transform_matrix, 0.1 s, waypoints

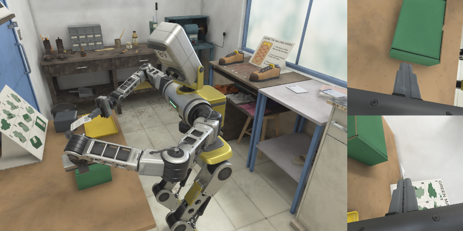R 467 -233 981, 76 63 -12, 16 -1 99, 0. L 534 153 975, 2 -57 -82, -100 -4 0, 0. Base. Camera 488 925 1563, -33 -81 -48, -92 39 -1
right matrix: -0.625 0.157 0.764 0.467 0.773 -0.010 0.634 -0.233 0.107 0.988 -0.115 0.981; gripper: 0.000
left matrix: 0.033 -0.999 0.017 0.534 -0.818 -0.037 -0.574 0.153 0.575 0.004 -0.818 0.975; gripper: 0.000
base: 0.000 0.000 0.000

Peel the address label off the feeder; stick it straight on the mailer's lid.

right matrix: -0.569 0.169 0.805 0.467 0.814 -0.021 0.580 -0.203 0.115 0.985 -0.126 0.981
left matrix: 0.034 -0.999 0.023 0.535 -0.819 -0.041 -0.573 0.143 0.573 0.001 -0.819 0.975
base: 0.000 0.000 -0.001
